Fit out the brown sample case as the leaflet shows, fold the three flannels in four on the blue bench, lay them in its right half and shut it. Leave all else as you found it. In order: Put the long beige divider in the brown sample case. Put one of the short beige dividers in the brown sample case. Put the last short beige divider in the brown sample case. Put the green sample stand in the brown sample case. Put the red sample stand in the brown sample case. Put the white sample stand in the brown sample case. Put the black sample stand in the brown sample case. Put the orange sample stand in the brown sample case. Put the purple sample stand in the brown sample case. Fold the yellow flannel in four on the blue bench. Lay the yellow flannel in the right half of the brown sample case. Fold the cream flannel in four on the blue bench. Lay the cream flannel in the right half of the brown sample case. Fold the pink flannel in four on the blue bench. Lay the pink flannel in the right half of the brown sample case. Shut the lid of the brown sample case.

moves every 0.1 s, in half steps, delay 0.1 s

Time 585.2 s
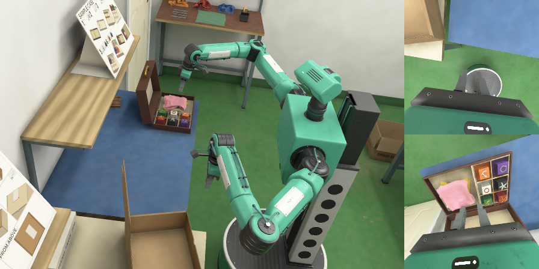C538 R509766687481598500485498401027e602720728 L544774524489599501505500600022e578734436

R487468502495522504500
R487468502494524503500
R487470502494524503500
R487472502495522504500
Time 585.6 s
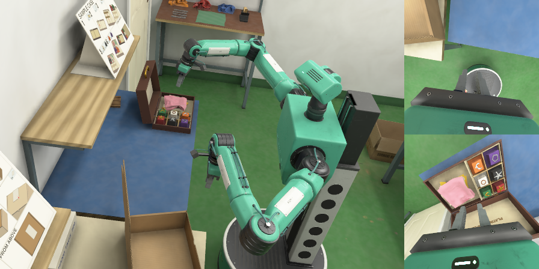C538 R506760687479598500468493405027e601718727 L544774524489599501505500600022e578734436

R488472501495522504500
R486472501496524503500
R485472503496524503500
R483474502495522504500
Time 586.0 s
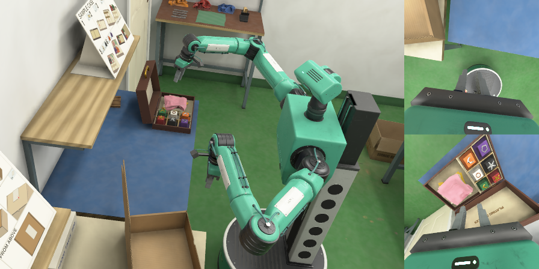C538 R503754688477597500453489413027e599716726 L544774524489599501505500600022e578734436

R484476500494522503500e490488490
R485476503494522503500e486486488
R483478502495522504500e486488488
R483480502495524504500e486490488
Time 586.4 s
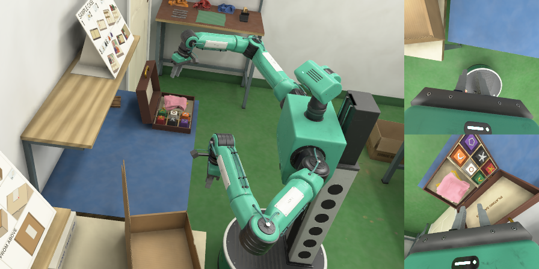C538 R499749688475597500439484422027e597713724 L544774524489599501505500600022e578734436

R483480502495524504500
R482478504494522503500
R480480503494522503500
R478482502494522503500
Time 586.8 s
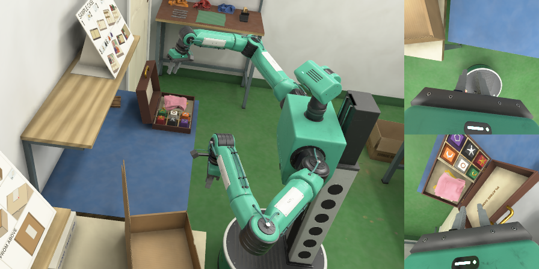C538 R495745689473596501427480435027e595711722 L544774524489599501505500600022e578734436

R476482503494522503500
R474480502494522503500
R473480504494524503500
R473482504492524502500
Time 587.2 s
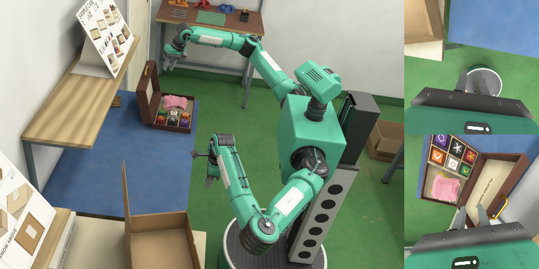C538 R488741690471596501417475451027e590709718 L544774524489599501505500600022e578734436

R471484503492522502500
R471484503494522503500
R470484502494522503500
R471484503494522503500
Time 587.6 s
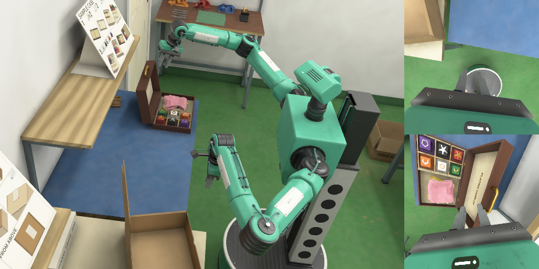C538 R482738690469595501410471467027e585708713 L544774524489599501505500600022e578734436

R471486503494522503500
R471488503494524503500
R471490503494524503500
R471490503494522503500
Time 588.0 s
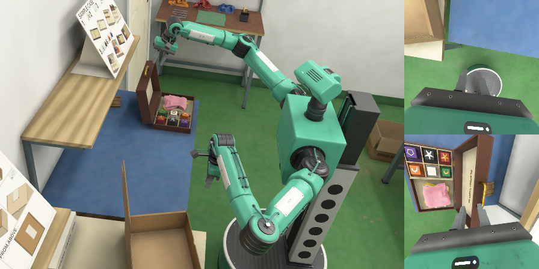C538 R476735691468595501407469483027e581707709 L544774524489599501505500600022e578734436

R473490504492522502500
R476494503494522503500
R478506502496516503500
R482518499497510501500
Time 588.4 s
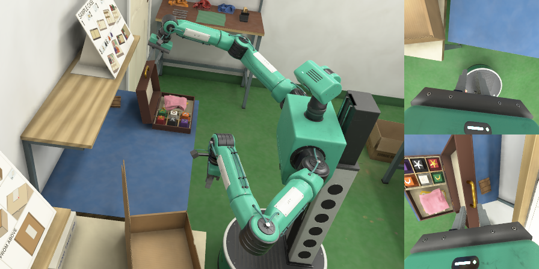C538 R469734692467594502406467500027e577706704 L544774524489599501505500600022e578734436

R487526500e488510489
R493528501e494506494
R497518501e496506495
Re496506495
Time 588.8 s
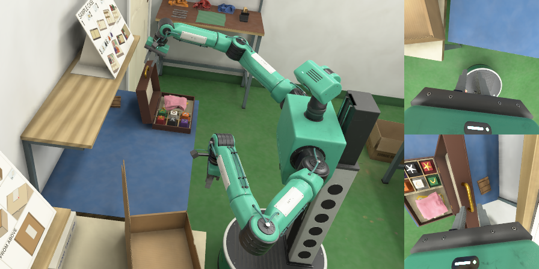C538 R466739692467594502406467505027e575708703 L544774524489599501505500600022e578734436

hold
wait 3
R504498500
hold
R504498502
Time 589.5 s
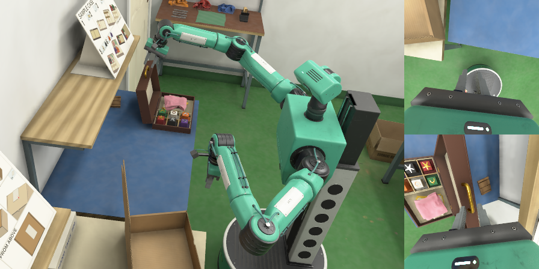C538 R465740692466594502406466505027e575708703 L544774524489599501505500600022e578734436

hold
hold
hold
R501504498499500502494
R498510499
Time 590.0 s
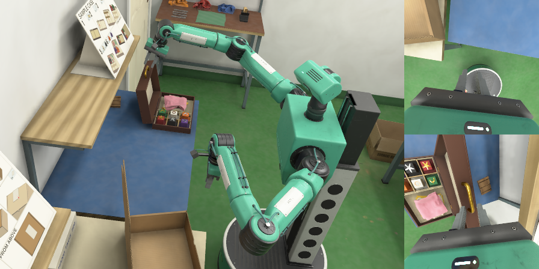C538 R465740692466594502406466505026e575708703 L544774524489599501505500600022e578734436

R496516500
R494520499
R494522499
R494520499
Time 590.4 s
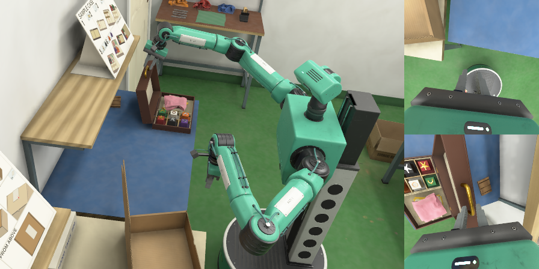C538 R464745692466594501406466505021e574710703 L544774524489599501505500600022e578734436

R496516500
R496512498
hold
hold
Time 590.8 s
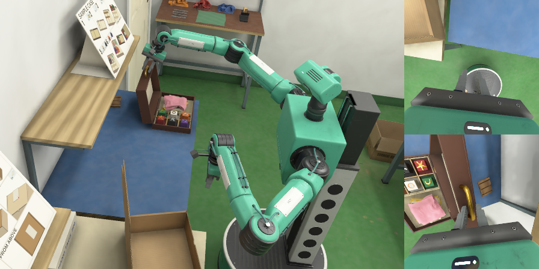C538 R462748692466594501406466505021e573712703 L544774524489599501505500600022e578734436

hold
hold
R504498502502500501494
hold
R509496500499500502500
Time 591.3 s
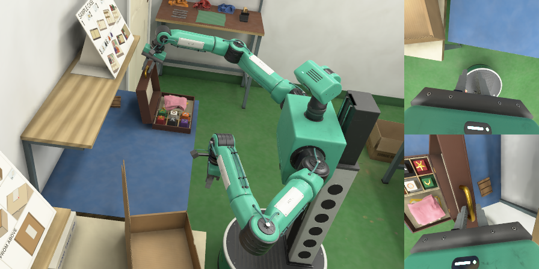C538 R463748692466594502406465505015e573712703 L544774524489599501505500600022e578734436

R517494498498500504500
R523492499500500504500
R530490498499498506500
R535492498499498506500
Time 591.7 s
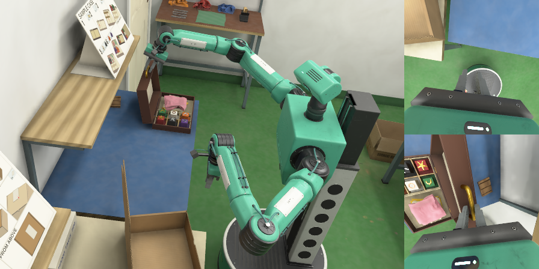C538 R465747692464593502407464505015e576711706 L544774524489599501505500600022e578734436

R539492498499500506500
R542492498497500505500
R542494498496498507500
R539496498498498508500
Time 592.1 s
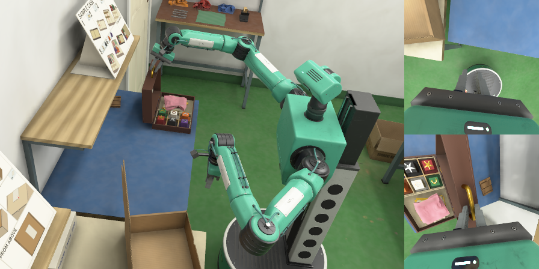C538 R473746691459591500409459505015e584712714 L544774524489599501505499600022e578734436

R540496497499500506500
R540498497499500506500
R540500497499498506500
R540502497497498505500
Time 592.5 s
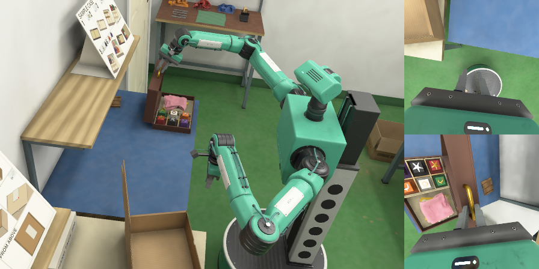C538 R482746691453588499412453505015e595714723 L544774524489599501505500600022e578734436

R540502497497498505500
R539504498498498508500e536508522
R539506498498498508500
R540508497499500506500
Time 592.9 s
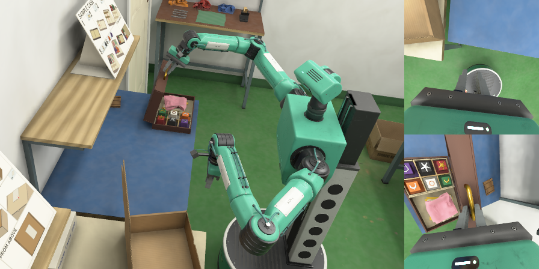C538 R490747691449586497414449504015e604716728 L544774524489599501505500600022e578734436

R539508496499500506500
R538508498499498506500
R538510498499498506500
R538512498498498508500
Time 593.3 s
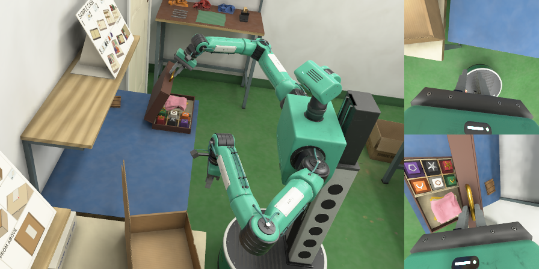C538 R497749690445584496416445504015e610719732 L544774524489599501505500600022e578734436

R537514495498498508500
R536516497499498506500
R536516497497500505500
R535516498497500505500
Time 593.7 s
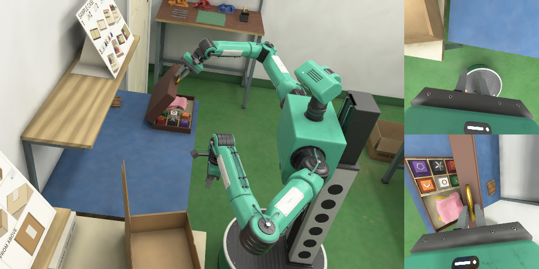C538 R506753690440580494420440504015e621725736 L544774524489599501505500600022e578734436

R533518497499498506500
R533520497499498506500
R533522497500498504500
R531522496499498506500
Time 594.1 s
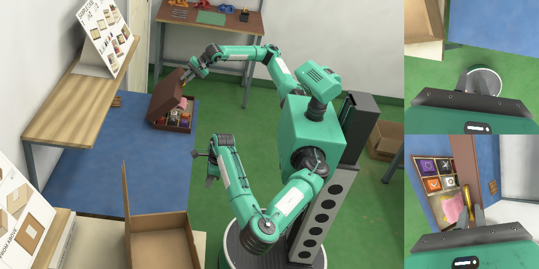C538 R512756689437577493422437504015e627729738 L544774524489599501505500600022e578734436

R531522496497498505500
R530524498497498505500
R529526497499498506500
R527526496
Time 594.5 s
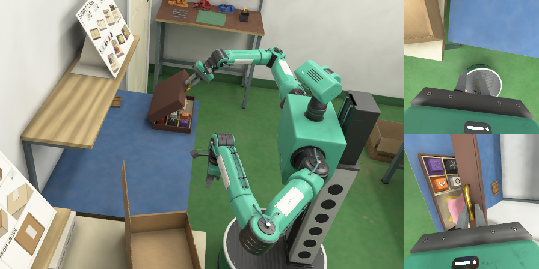C538 R519763689434574491425434504015e636734740 L544774524489599501505500600022e578734436

R527526496500500504500
R526528498499500506500
R524530497499498506500
R523530499501498507500
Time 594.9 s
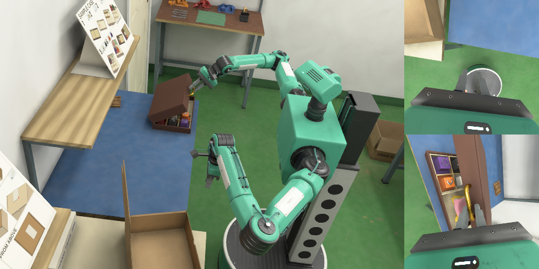C538 R524768689431572490428431504015e642737741 L544774524489599501505500600022e578734436

R522530498501498507500
R520528497499500506500
R517526498499500506500
R513518498
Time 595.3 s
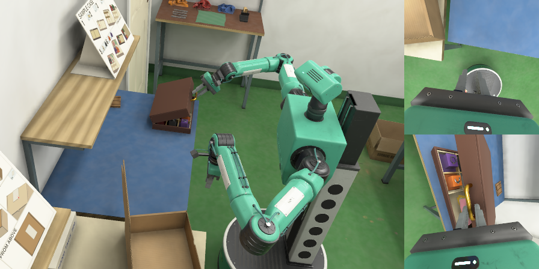C538 R528775688428568489431428503015e648740741 L544774524489599501505500600022e578734436

R510512499500498504500
R505506498
hold
hold
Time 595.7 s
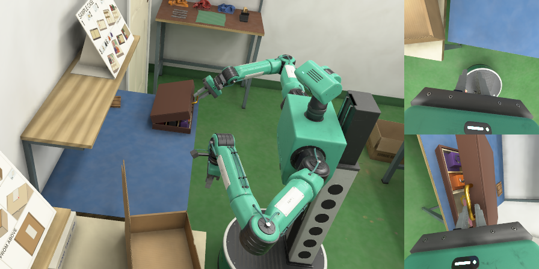C538 R530779688426566489433426503015e651742741 L544774524489599501505500600022e578734436

hold
hold
R500496500
R498496499
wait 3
R506504497
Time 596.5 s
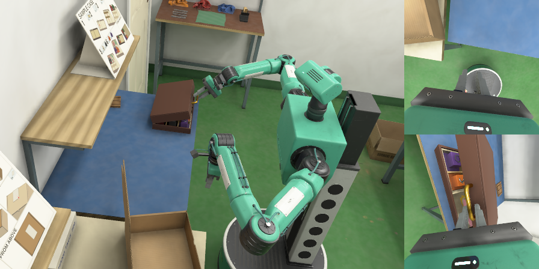C538 R530778688426566489433426503015e651741741 L544774524489599501505500600022e578734436

R509510496501502503500
R513518498500502504500
R513524498499500506500
R513528498499498506500
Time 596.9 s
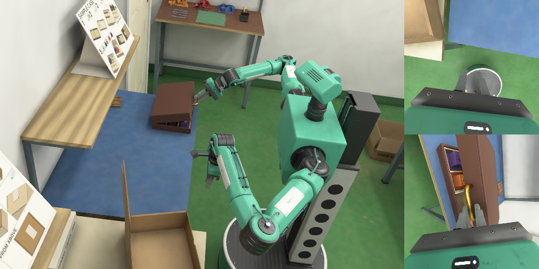C538 R531782688424565489435424504015e653742741 L544774524489599501505500600022e578734436

R513530498499498506500
R513530498499498506500
R510528499502498505500
R507524499502500505500
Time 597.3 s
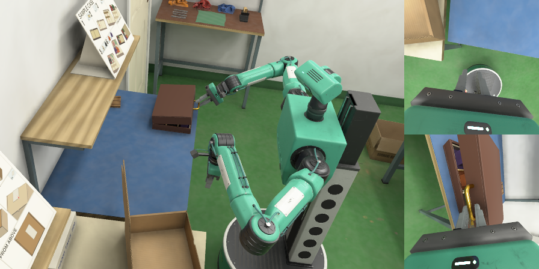C538 R533788688422561488438421503015e656743740 L544774524489599501505500600022e578734436

R505522498500500504500
R505518498498500504500
R505514498
R505510498501500503500
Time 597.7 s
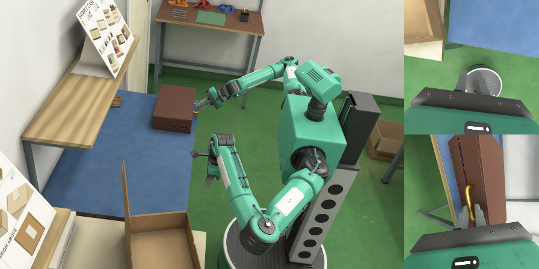C538 R534793688420559488441420504015e657743740 L544774524489599501505500600022e578734436

R503510499501498503500
R503508499
R503508499501500503500
R503508499
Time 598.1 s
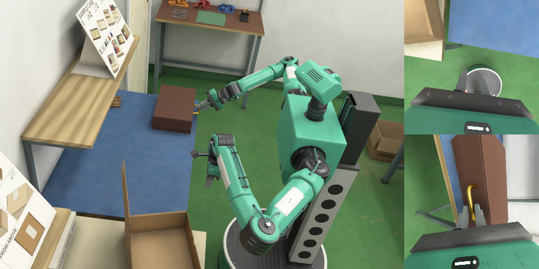C538 R535796688419557487442419503015e657743740 L544774524489599501505500600022e578734436

R503506499499500502500
R503508499
R503512499
hold
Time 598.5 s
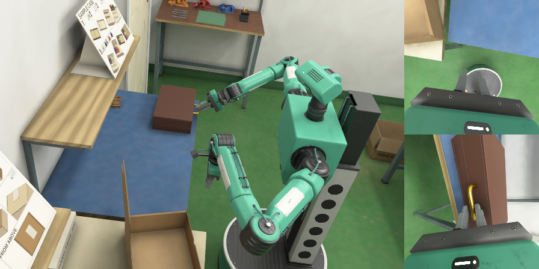C538 R534796688418556487444417503017e658743740 L544774524489599501505500600022e578734436

hold
R505506498499500497516e501506498
R509502500e505508498
R511492501e513508498
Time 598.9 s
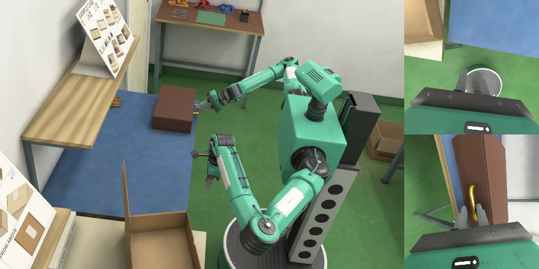C538 R535797688418556487443418503033e658744740 L544775524489599501505500600022e578734436

R517482502e518506496
R524478502
R530478503
R521484502
